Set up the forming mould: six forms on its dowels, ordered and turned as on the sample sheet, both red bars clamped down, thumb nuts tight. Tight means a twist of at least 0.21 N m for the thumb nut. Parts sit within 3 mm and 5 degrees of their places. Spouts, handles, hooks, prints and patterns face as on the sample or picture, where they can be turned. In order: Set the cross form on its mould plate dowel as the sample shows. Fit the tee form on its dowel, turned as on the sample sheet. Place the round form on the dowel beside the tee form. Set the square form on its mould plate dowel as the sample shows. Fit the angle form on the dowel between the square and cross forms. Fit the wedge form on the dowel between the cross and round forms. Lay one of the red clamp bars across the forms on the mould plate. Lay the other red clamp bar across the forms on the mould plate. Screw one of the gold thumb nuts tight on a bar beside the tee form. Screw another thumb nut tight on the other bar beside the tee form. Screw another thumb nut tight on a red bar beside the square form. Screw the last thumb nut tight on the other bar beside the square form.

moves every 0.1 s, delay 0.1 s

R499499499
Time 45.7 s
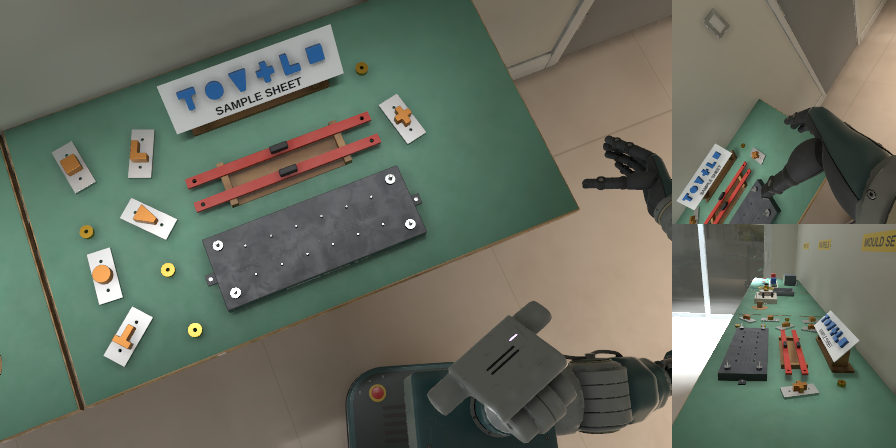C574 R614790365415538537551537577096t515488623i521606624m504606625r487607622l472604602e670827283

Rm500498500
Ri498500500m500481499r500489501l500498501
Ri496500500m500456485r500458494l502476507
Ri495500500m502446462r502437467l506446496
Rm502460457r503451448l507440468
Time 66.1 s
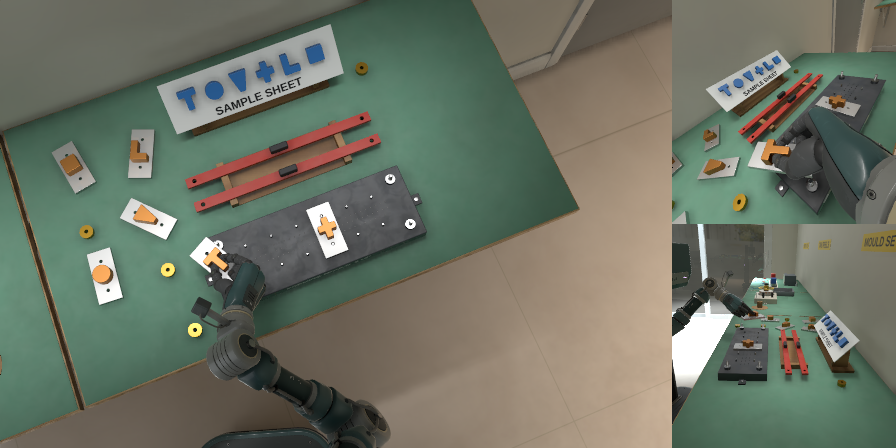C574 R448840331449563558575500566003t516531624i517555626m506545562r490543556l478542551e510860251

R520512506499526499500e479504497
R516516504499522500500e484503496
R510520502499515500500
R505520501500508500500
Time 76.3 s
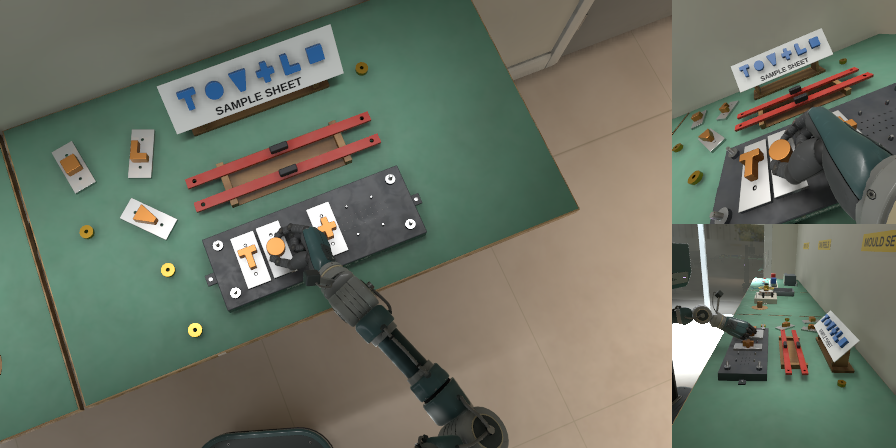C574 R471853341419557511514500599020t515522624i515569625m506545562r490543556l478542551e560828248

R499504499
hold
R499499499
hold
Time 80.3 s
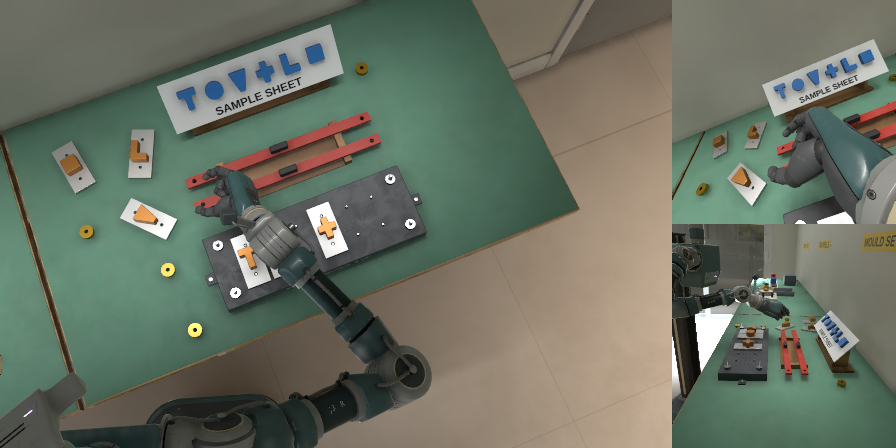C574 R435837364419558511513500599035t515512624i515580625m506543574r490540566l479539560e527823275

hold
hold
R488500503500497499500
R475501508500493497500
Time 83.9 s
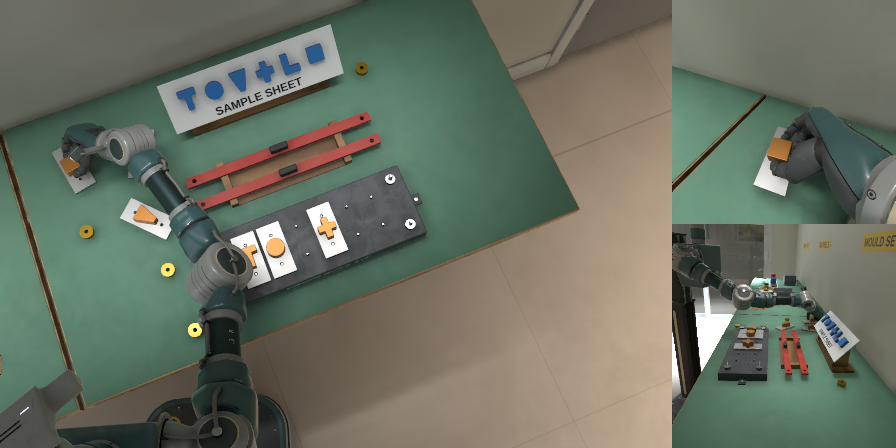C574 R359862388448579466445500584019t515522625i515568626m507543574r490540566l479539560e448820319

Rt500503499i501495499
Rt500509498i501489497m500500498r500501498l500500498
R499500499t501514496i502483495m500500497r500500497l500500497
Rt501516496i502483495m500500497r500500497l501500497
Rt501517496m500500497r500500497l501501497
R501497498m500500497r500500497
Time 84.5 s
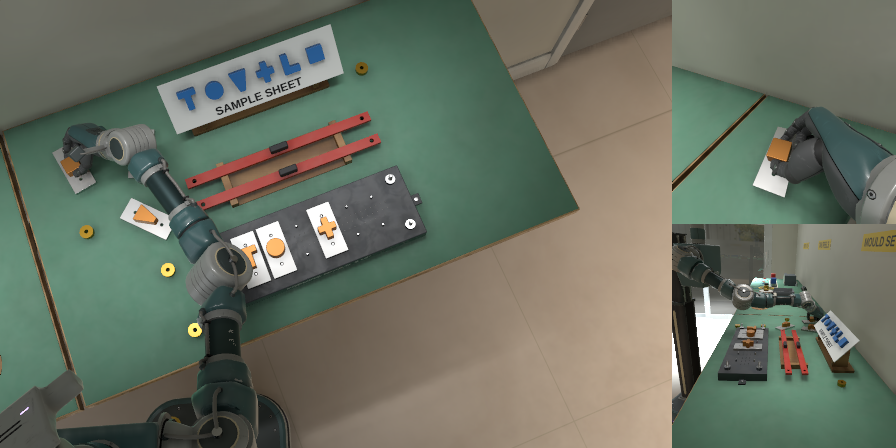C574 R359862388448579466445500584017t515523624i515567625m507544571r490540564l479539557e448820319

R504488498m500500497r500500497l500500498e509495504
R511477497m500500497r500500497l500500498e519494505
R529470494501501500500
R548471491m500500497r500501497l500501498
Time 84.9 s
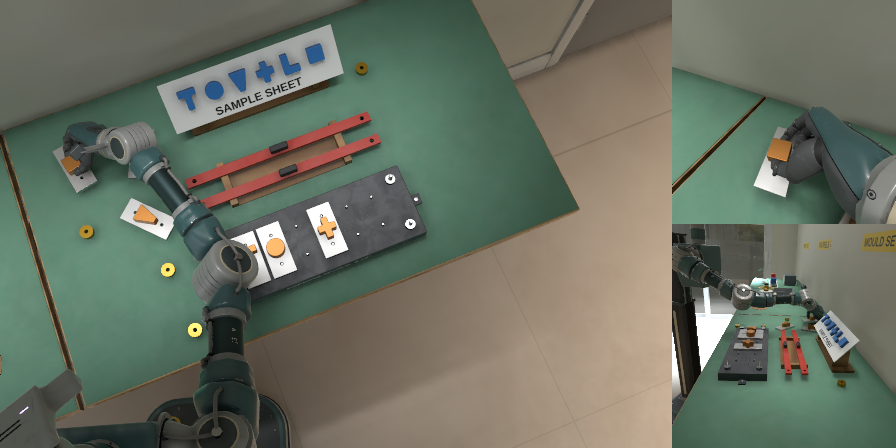C574 R361858388448579466445500584017t515523624i515567625m507544567r490540560l479540554e452819320

R562477489500502500500
R566481488500502500500
R567485487500502500500m500501498r500501499l500501499e559502484
R566487487499502500500e555499482
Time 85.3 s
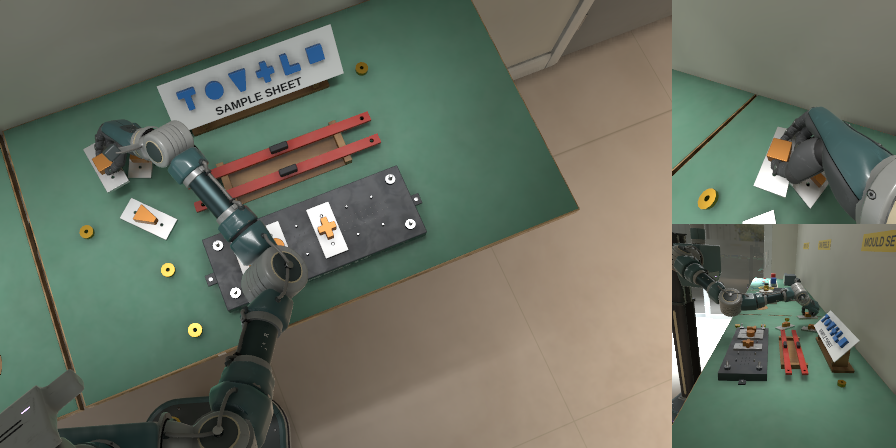C574 R387848384448579469448499585017t515523624i515567625m507544564r490541557l479541552e482821316

R567488488499502500500e551497479
R567490487r500501499l500501499e548497476
R567491488500501500500e545495474
R567493488500502500500e542495472
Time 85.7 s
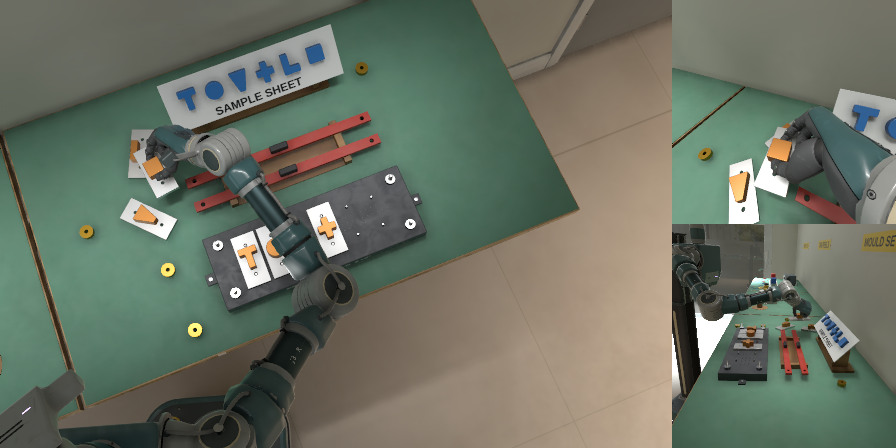C574 R415844380447579470450500587017t515523624i515567625m507545563r490542556l478542551e503820306

R567493488500502500500e540493470
R567494487500502500500e537491471
R567494487500502500500
R566495488500502500500
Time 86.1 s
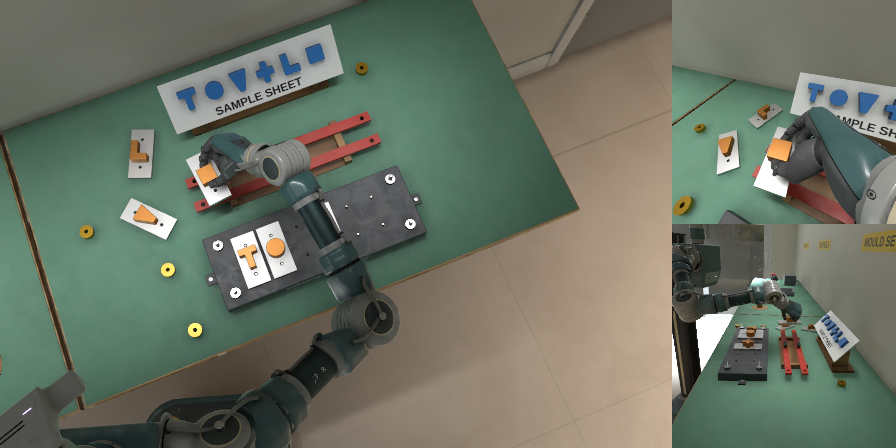C574 R443841375446579472454500589017t515523624i515567625m507545563r490542556l478542551e519817294

R566496488
R566498488499502500500
R567499488
R566500487500502500500
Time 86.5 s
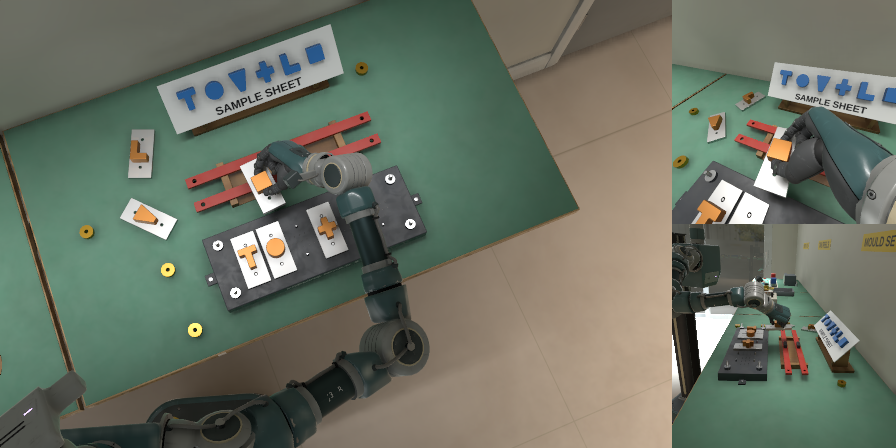C574 R471840371444579473456500590017t515523624i515567625m507545563r490542556l478542551e529812283

R566501487500502500500e515486481
R566502487500502500500
R566505488500502500500
R564508488500502500500
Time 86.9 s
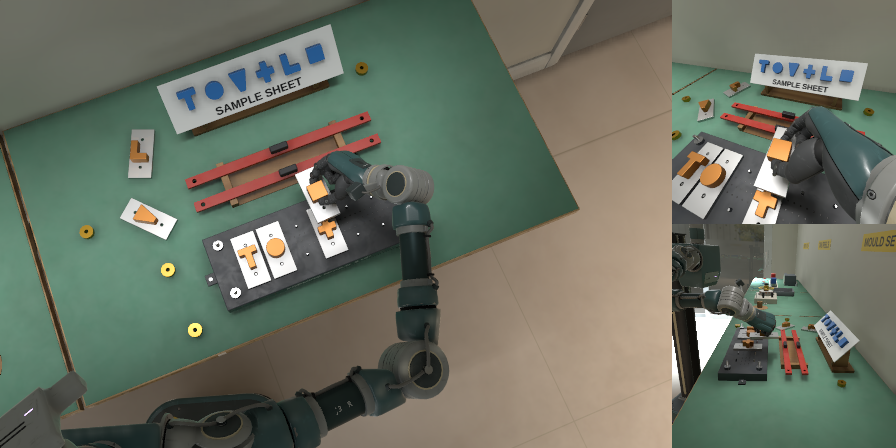C574 R495841367444579475459500591017t515523624i515567625m507545563r490542556l478542551e533808277

R556511490
R546514491500501499500t503517496r499501499
R528517494500501499500
R514518496
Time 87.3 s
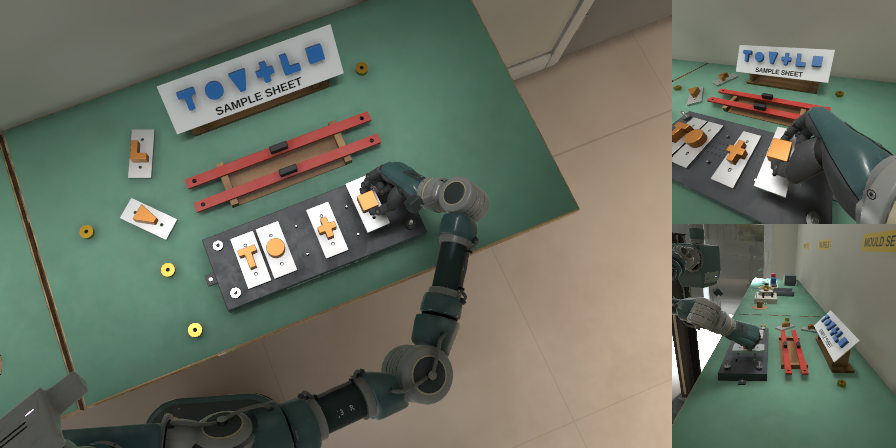C574 R521847364443579476461500592017t515523624i515567625m507545563r490543556l478542551e534808276

R503512498
hold
R499499498500500500500
hold
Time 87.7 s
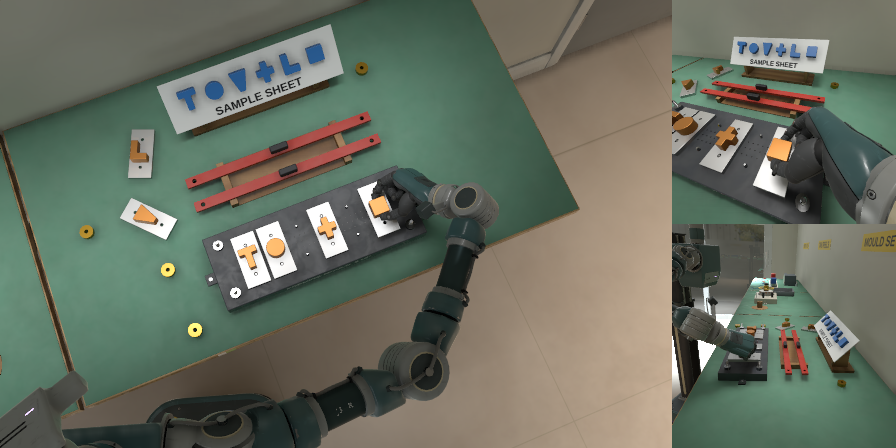C574 R523851363443579476461500592017t515523624i515567625m507545563r490543556l478542551e533809277

hold
R498498499
hold
R497498499
R497497499
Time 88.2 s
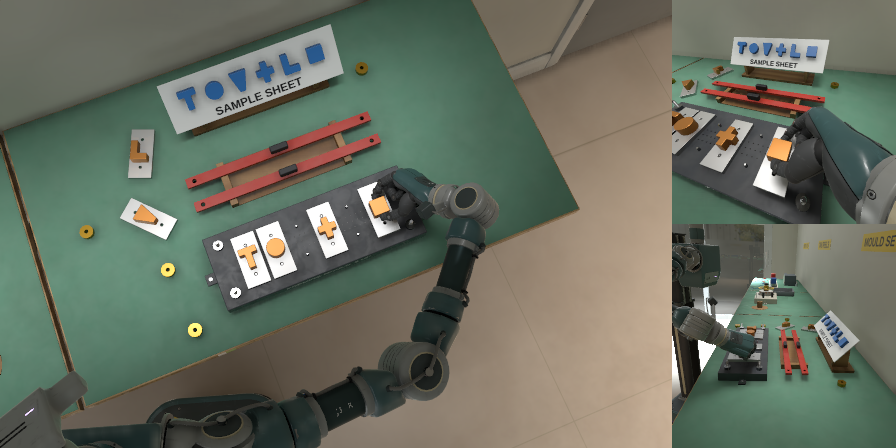C574 R523851363443579476461500592017t515523624i515567625m507545563r490543556l478542551e533809277

hold
hold
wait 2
R499500499
R498502500
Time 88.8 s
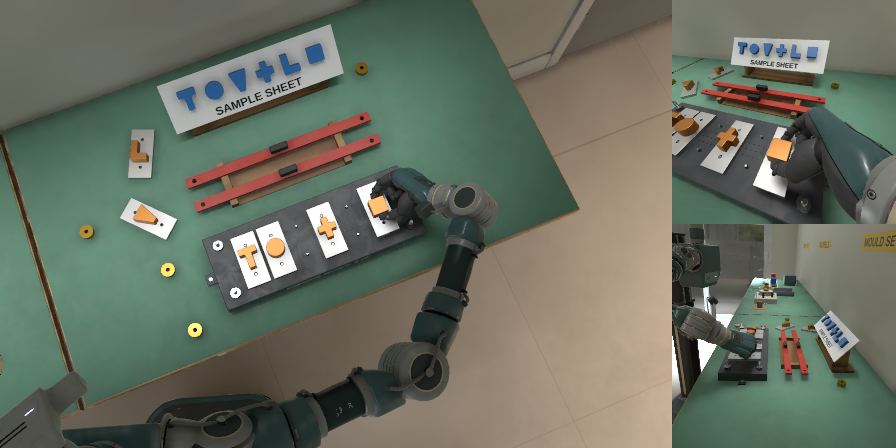C574 R523851363443579476461500592017t515523624i515567625m507545563r490543556l478542551e533809277

R498503500
R498503499
R499503498
R499504498
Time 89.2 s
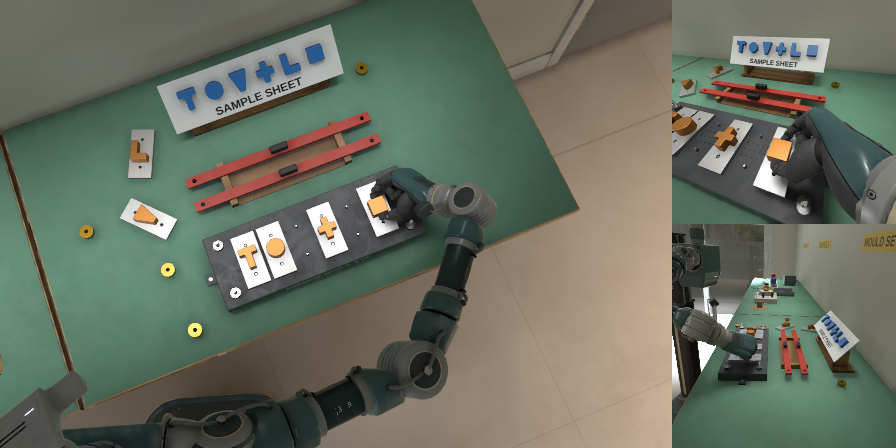C574 R522852364443579476461500592017t515523624i515567625m507545563r490543556l478542551e532810278

R499505499
R499505499
R499504499
R498504499
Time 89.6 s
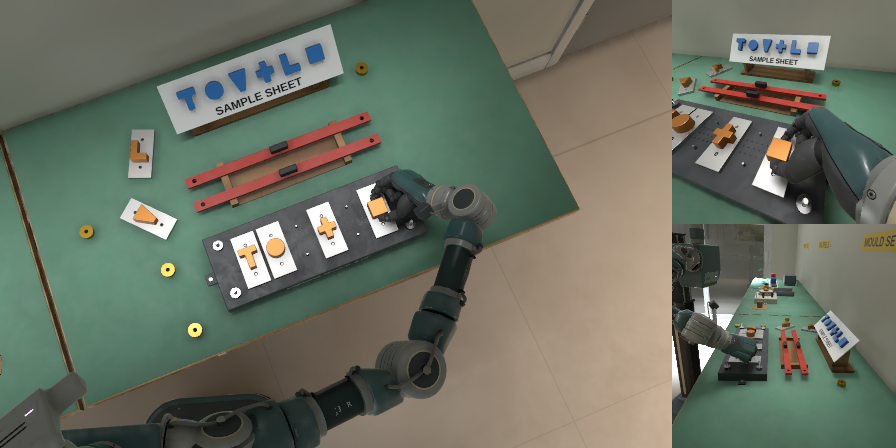C574 R523854363443579476461500592017t516523624i515567625m507545563r490543556l478542551e532810278

R499499499
Rt500517496
hold
hold
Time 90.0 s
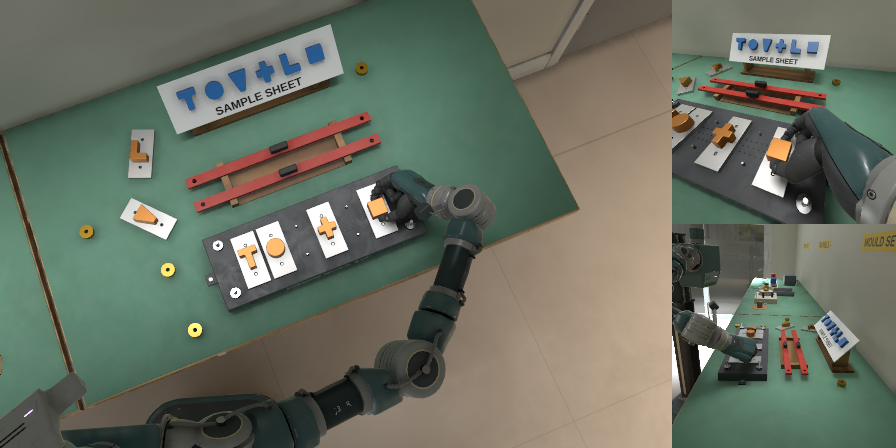C574 R523855364443579476461500592018t516523624i515566625m507545563r490543556l478542551e531811278

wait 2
R498498498t499515497i502486497
Rt500507499i501494499
R499497499t501500500i500500499
R498495499t501499500i500501500
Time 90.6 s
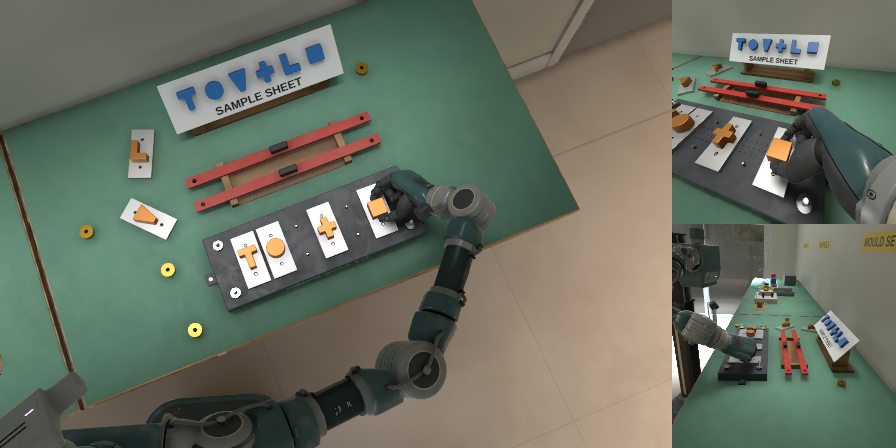C574 R523854363443579476461500592019t516522625i515567625m507545563r490543556l478542551e532810278

R495484499500501500500t500498500i500501500
R489473500t500498500i500502500
R473467504501502498500t501497500i500504500
R455467509501504497500t500492500i500511500m500499505r500498504l501498503
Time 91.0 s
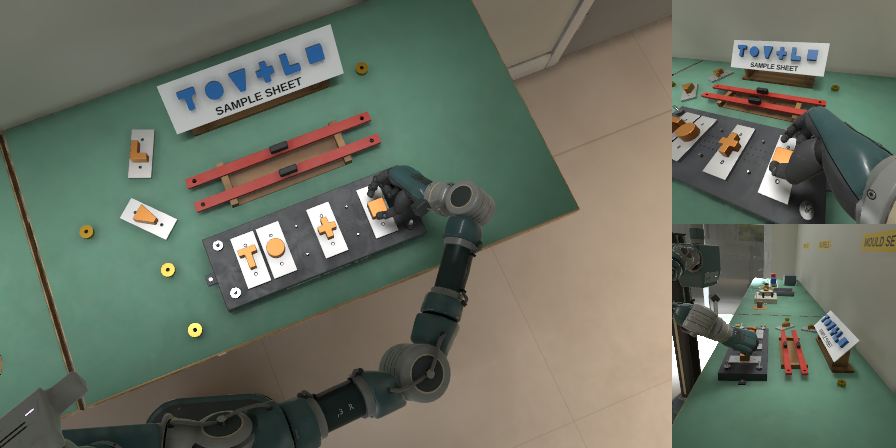C574 R520847364443579477462500593022t516520625i515569625m507545563r490543556l478542551e533809276

R442471513501505496500t499488500i500515500m500498507r500499503l501497504
R437477514501506496500t499491500i500512500m500499507r500498506l500499504
R434484515502506496500m499500506l500499502e497500509
R433488515502506496500l501498503e493502515
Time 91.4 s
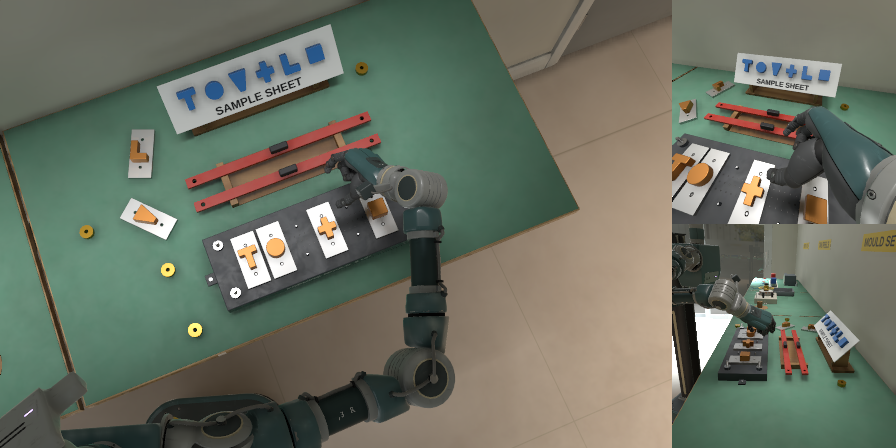C574 R493836371447583483470500595041t515508625i515585625m507543571r490540562l478540555e534806275

R432491515502506495500m500501503r500500502l501498503
R432493516501506495500r500500502
R432496516501506496500m500500501r500500502
R432498516501506496500r500500502l500501501
